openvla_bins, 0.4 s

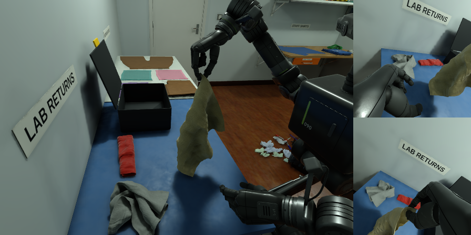R 78 -125 560, -7 92 37, -98 1 -21, 0, tips 16 41 123, 16 55 124, 6 45 63, -10 43 56, -22 42 51. L 157 192 503, -19 5 98, 98 -6 19, 28, tips 15 -17 124, 15 -77 125, 6 -43 74, -10 -40 66, -22 -39 59. Base. Camera 577, 5 -84 -53

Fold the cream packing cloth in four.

122 127 130 128 135 131 0 128 128 128 128 128 128 128 128 128 128 128 128 128 128 128 124 125 131 131 129 129 75 128 128 128 128 128 128 128 128 128 128 128 128 128 128 128 128 128 128
